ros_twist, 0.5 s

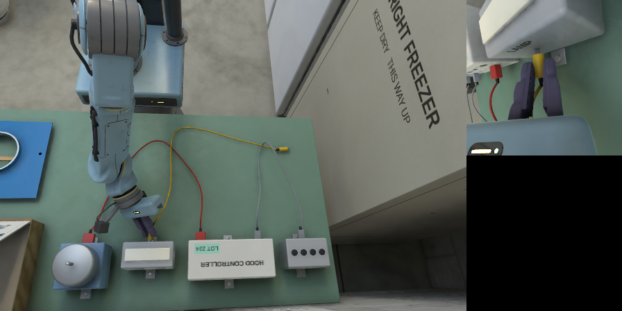R 611 142 845, 71 41 -58, 0 -82 -58, 11. Camera 743 259 1653, -39 12 -91, 3 99 12

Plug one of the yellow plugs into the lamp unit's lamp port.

twist: {linear: {x: 0.011, y: -0.001, z: -0.001}, angular: {x: 0.00, y: 0.00, z: 0.00}}
gripper: {position: 0.000}
